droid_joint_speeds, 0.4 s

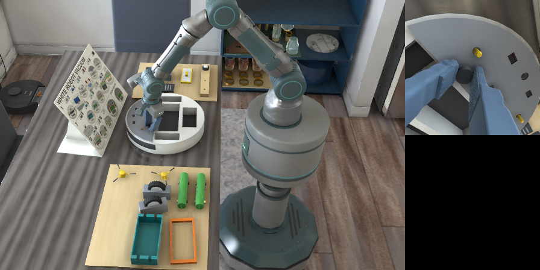R joints -7 36 109 -19 30 162, 562 22 839, 14 -15 -98, 63 -75 20, 22. Torso joints 129. Base. Camera 337 1475 2103, 0 -74 -67, -100 -2 2

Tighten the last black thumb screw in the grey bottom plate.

[-0.01, 0.01, -0.02, -0.01, 0.04, 0.15, 0.58, 0.000, 0.000, 0.000, 0.000]
